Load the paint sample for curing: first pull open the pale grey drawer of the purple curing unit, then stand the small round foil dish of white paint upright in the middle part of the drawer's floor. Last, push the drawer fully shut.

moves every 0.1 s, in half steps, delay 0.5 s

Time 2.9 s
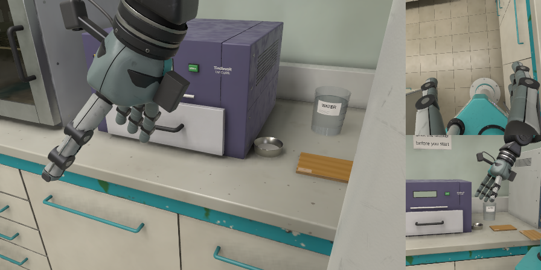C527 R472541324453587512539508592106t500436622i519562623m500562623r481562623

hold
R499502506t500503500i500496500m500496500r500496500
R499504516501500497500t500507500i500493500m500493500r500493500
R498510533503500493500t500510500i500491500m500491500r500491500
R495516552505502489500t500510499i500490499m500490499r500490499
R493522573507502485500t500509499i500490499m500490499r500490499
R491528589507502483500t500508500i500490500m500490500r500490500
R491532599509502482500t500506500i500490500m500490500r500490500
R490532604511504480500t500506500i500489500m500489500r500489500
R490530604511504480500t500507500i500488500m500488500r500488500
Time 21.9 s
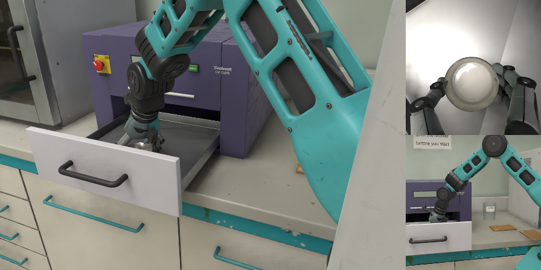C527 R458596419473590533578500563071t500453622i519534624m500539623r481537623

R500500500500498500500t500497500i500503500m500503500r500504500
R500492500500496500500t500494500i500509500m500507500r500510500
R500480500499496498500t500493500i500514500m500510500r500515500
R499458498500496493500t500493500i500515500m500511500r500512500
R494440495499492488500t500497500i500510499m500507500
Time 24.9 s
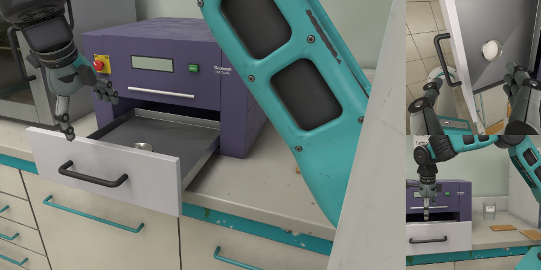C527 R444559385510593536542464583094t500445622i519554623m500553624r481554623

R503572508
R510544525
R514518534
R517502542
R520500547
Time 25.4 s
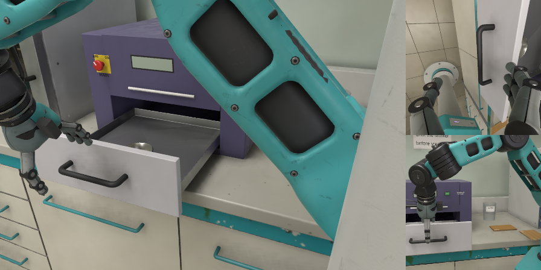C527 R437575366516591539534458584094t500445622i519554623m500553624r481554623

R526500562
R534500576m500501499
R535500585i500501500m500502499r500502499
R535500585
R536500587r500503499
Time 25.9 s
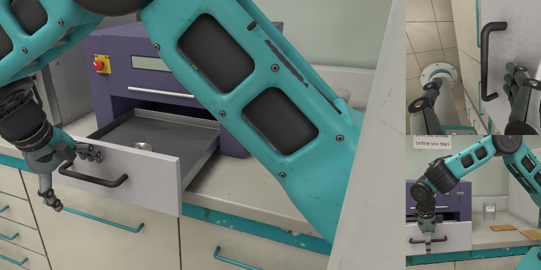C527 R439585373516591539534458584094t500445622i519554623m500553624r481554623

R537500584i500502500m500502499
R537500584m500503499r500503499
R535500585
R535500585r500503499
R535500583m500502500
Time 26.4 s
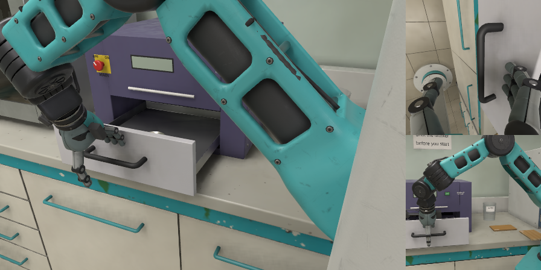C527 R447585392516591539534458584093t500445622i519553623m500553623r481552623

R534500581
R531502573
R524500556
R516500540r500502500
R511500526i500500499
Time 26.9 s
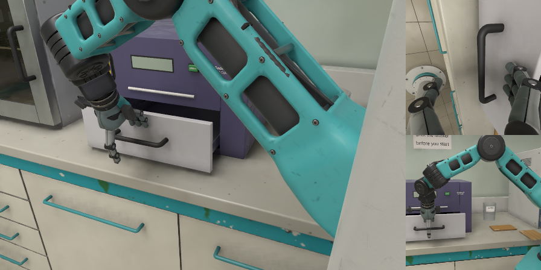C527 R456585414516591539534458584094t500445622i519553623m500554623r481553623

R508500519m500501500
Ri500499500m500499500r500501500
R503502508i500501500m500502499
hold
Ri500503500m500505499r500505499
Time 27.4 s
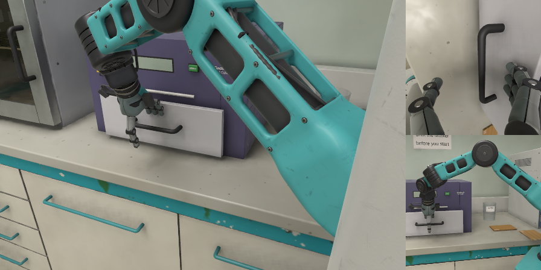C527 R462585430516591539534458584095t500445622i519554623m500554623r481554623

R502504503i500505499m500506499r500507498
R499502496t500497500i500509499m500510499r500511498
R495498486t500493500i500514498m500513499r500516497
R487488468t500492500i500513499m500516497r500515498
R479478449i500513497m500514496r500514496
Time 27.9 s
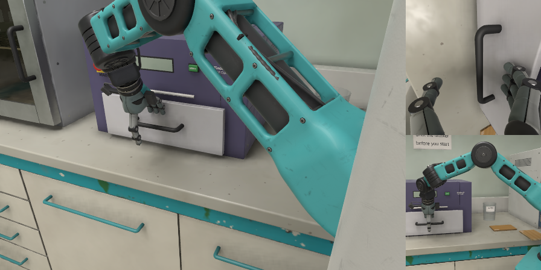C527 R463584433516590540534457584091t500444622i519551623m500551623r481550624

R472460435i500503499m500504499r500504499
R471444430i500497501m500497502r500497502
R473440436i500495502m500494502r500494502
R478446447r500495502
R485460464
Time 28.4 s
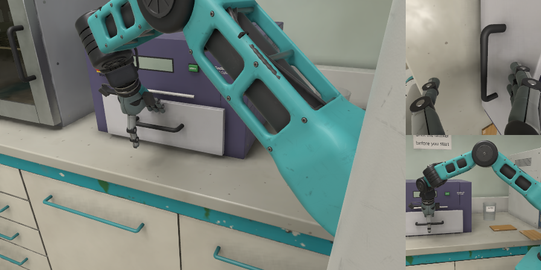C527 R462584430516590540534457584106t500438622i519563623m500563623r481563622

R491476477
R495490489
R498496497
hold
hold
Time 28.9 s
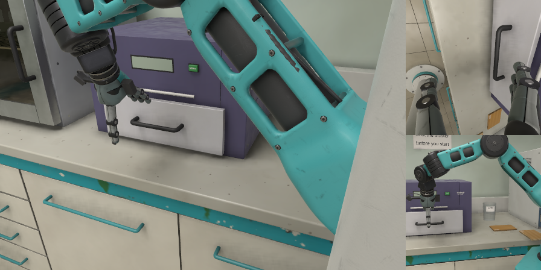C527 R456571414516590540534457584106t500436622i519564623m500563623r481563623

hold
hold
hold
hold
hold
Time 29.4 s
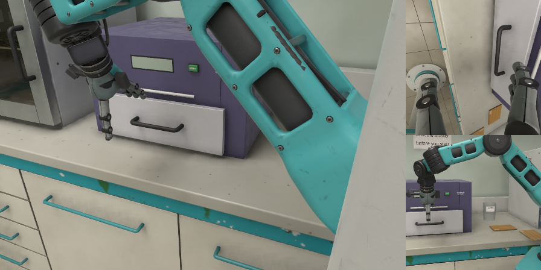C527 R454567411516591539534458584106t500436622i519563623m500563623r481563623

hold
hold
hold
hold
hold
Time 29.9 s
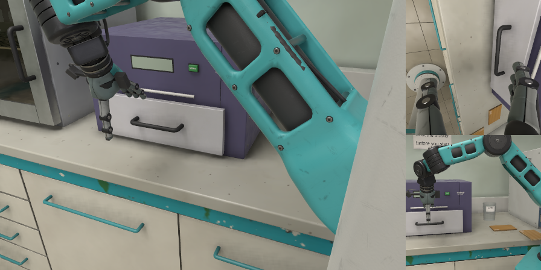C527 R454567411516591539534458584106t500436622i519563623m500563623r481563623

hold
hold
hold
hold
hold
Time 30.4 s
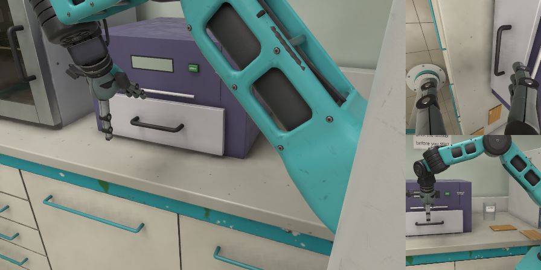C527 R454567411516591539534458584106t500436622i519563623m500563623r481563623

hold
hold
hold
hold
hold
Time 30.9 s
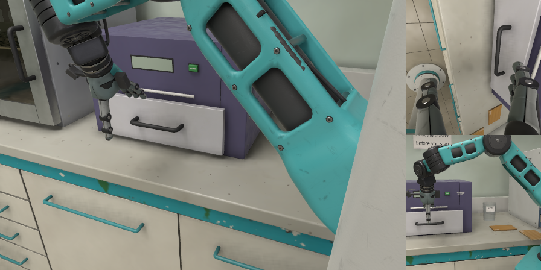C527 R454567411516591539534458584106t500436622i519563623m500563623r481563623

done
